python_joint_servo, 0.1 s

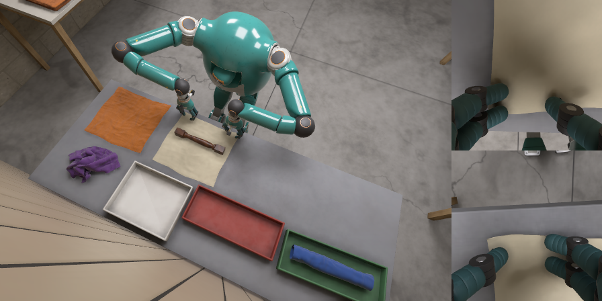R joints 105 64 -88 134 82 -75 5, 350 -134 17, 0 0 -100, 1 100 0, 33, tips 0 -26 145, 12 24 146, -12 25 147. L joints 89 62 -70 134 -100 88 1, 350 134 18, 0 0 -100, -2 -100 0, 34, tips 0 26 146, 12 -25 147, -12 -25 147. Torso joints 409. Base. Camera 929 320 1116, -39 -15 -91, -40 91 2
right.servo_j([1.829, 1.115, -1.544, 2.343, 1.436, -1.310, 0.083])
right.gripper.move(0.033)
right.move_thumb(0.000, -0.026, 0.145)
right.move_index(0.012, 0.024, 0.146)
right.move_middle(-0.012, 0.025, 0.147)
left.servo_j([1.550, 1.077, -1.218, 2.338, -1.751, 1.528, 0.016])
left.gripper.move(0.034)
left.move_thumb(0.000, 0.026, 0.146)
left.move_index(0.012, -0.025, 0.147)
left.move_middle(-0.012, -0.025, 0.147)
torso.move(0.409)
base.move(0.000, 0.000, 0.000)

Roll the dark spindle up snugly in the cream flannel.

right.servo_j([1.827, 1.111, -1.548, 2.340, 1.433, -1.312, 0.084])
right.gripper.move(0.029)
right.move_thumb(0.000, -0.022, 0.145)
right.move_index(0.012, 0.022, 0.146)
right.move_middle(-0.012, 0.021, 0.146)
left.servo_j([1.546, 1.075, -1.221, 2.335, -1.756, 1.525, 0.015])
left.gripper.move(0.032)
left.move_thumb(0.000, 0.025, 0.146)
